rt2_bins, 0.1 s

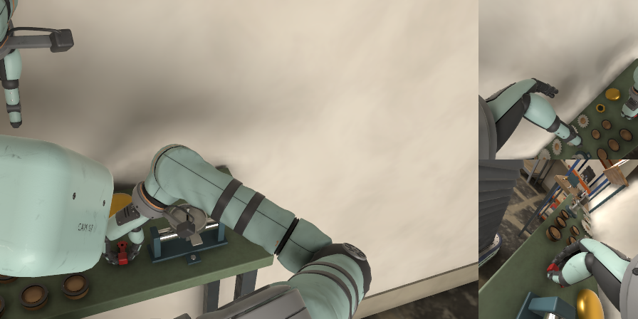R 433 -160 875, 0 0 -100, 11 99 0, 11, tips 13 29 104, 17 53 105, 3 53 105. L 437 -49 1233, 0 0 -100, -100 0 0, 81, tips 13 10 103, 18 -89 104, 3 -90 105. Camera -179 -91 1668, 67 -29 -68, -34 -94 7

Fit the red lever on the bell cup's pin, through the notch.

0 128 128 128 128 128 128 255 128 128 128 128 128 128 128 128 128 128 128 128 128 128 128 0 128 128 128 128 128 128 128 128 128
